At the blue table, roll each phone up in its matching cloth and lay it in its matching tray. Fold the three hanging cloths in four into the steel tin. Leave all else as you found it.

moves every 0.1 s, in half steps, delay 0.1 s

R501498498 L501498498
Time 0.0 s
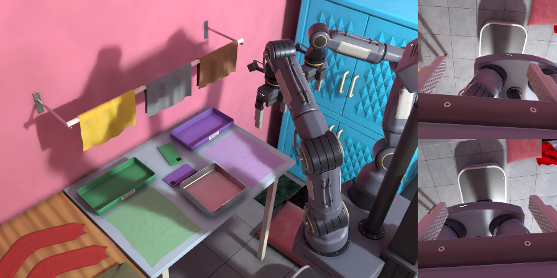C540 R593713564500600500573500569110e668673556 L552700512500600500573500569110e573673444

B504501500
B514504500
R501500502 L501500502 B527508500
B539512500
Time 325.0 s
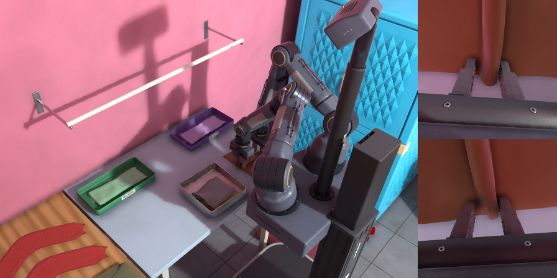C540 R565837620500600500433500575032e580702617 L543837600500600500566500425031e584719570

R501506498500500500493 L501506498500500500494
hold
hold
hold
R501506498500500500494 L499508496502500499494
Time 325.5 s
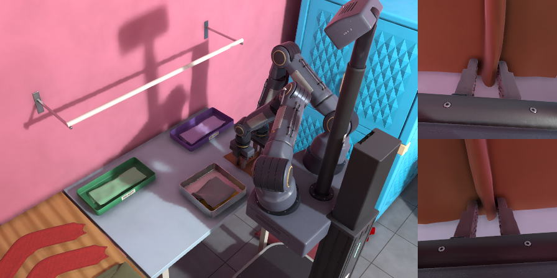C540 R565837620500600500433500575025e580702618 L543837600500600500566500425025e584719570

hold
R500506500 L501506496
hold
R502506499502500499493 L499508496498500501493
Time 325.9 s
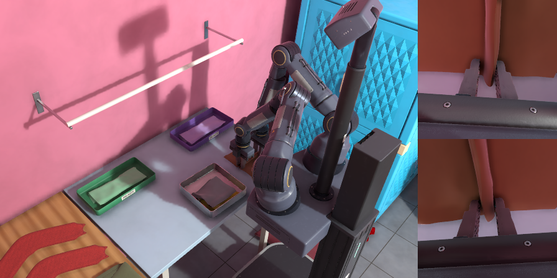C540 R565837620500600500433500575020e580702618 L543837600500600501566501425020e583718570

hold
hold
R500506500500500500500 L499506496
R500506500500500500493 L499506496500500500493
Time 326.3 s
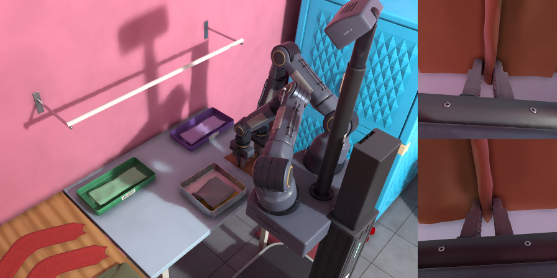C540 R565837620500600500433500574014e580702617 L543837600500600500566500425013e583718570

R502506499500500500493 L499508496500500500493
hold
hold
L501506496
hold
L499508496
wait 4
L501506496
hold
hold
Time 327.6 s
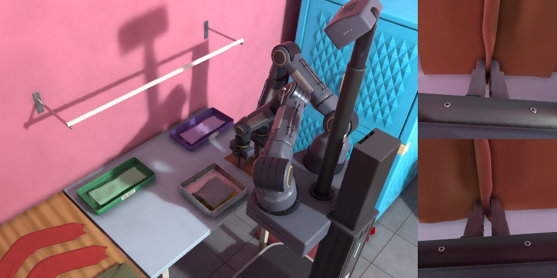C540 R565837620500600500433500574009e580702618 L543837600500600501566500425005e583718570

L499508496
hold
hold
hold
L501506496
hold
hold
L499508496
hold
hold
hold
L501506496
hold
hold
L499508496
hold
hold
hold
L501506496
hold
hold
L499508496
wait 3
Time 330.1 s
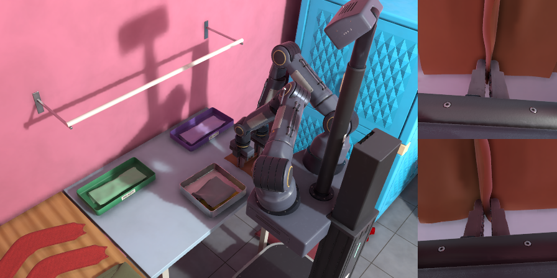C540 R565837620500600500433500574009e580702618 L543837600500600501566500425005e583718570

L501506496
hold
L499508496
hold
hold
hold
L501506496
hold
hold
L499508496
hold
hold
hold
L501506496
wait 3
R501504498 L499504496
R501500498 L499500496
R502490499 L501492496
R502480499 L501480496
